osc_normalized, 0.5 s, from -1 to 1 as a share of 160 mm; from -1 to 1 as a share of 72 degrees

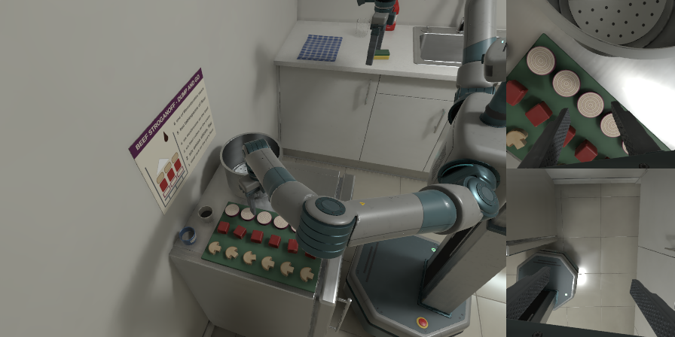R 450 -354 343, 0 0 -100, 0 -100 0, 128. L 614 343 87, 0 0 -100, -49 -87 0, 66. Base. Camera 282 869 939, 38 -57 -73, -88 -48 -9

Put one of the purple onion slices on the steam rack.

[0.000, 0.000, 0.000, 0.000, 0.000, 0.000, -1.00, -0.006, 0.000, -0.065, 0.000, 0.000, 0.010, -0.03, 0.000, 0.000, 0.000]
